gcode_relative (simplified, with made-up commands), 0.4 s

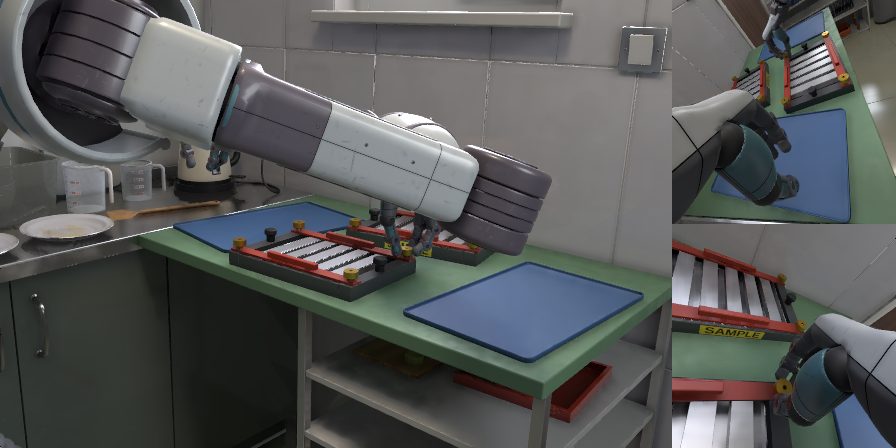R 746 -98 58, 1 1 -100, 94 -34 1, 17, tips 21 38 153, 30 77 154, 6 75 154. L 627 422 163, 0 0 -100, -41 91 0, 35, tips 21 -30 154, 30 -85 154, 5 -86 154. Base. Camera -315 -945 477, 69 67 -27, 71 -71 2

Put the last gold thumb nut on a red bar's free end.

T1 G91 G1 X0.0 Y-0.4 Z0.1 A0.0 B0.0 C0.0 S2.5
T2 G91 G1 X0.1 Y-0.5 Z0.1 A0.0 B0.0 C0.2 S34.5
